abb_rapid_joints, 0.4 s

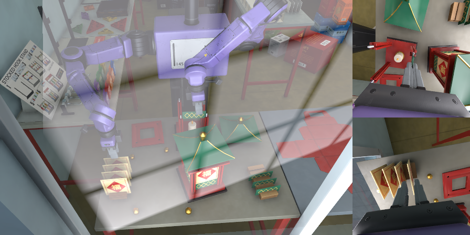R joints 99 67 74 100 -58 -98 -29, 504 -346 147, 0 0 -100, -100 -3 0, 20. L joints 142 6 54 114 -26 -69 4, 362 7 220, 0 9 -100, 100 1 0, 2. Torso joints 774. Base. Camera 1175 -92 971, -72 0 -69, 4 100 -4
T_ROB_R: MoveAbsJ [99.1,66.7,73.7,100.4,-57.9,-98.0,-28.8], vmax, fine, tool0;
T_ROB_R: g_MoveTo 20.0;
T_ROB_L: MoveAbsJ [142.0,6.4,53.6,114.2,-25.6,-68.8,4.4], vmax, fine, tool0;
T_ROB_L: g_MoveTo 1.7;
Set_torso [773.9];
Set_base [0.0,0.0,0.0];

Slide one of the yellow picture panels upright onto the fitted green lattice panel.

T_ROB_R: MoveAbsJ [98.0,66.6,73.4,100.1,-59.3,-96.4,-29.7], vmax, fine, tool0;
T_ROB_L: MoveAbsJ [137.7,2.5,51.2,113.5,-30.7,-64.0,5.4], vmax, fine, tool0;
T_ROB_L: g_MoveTo 0.2;
Set_base [0.2,0.0,0.0];
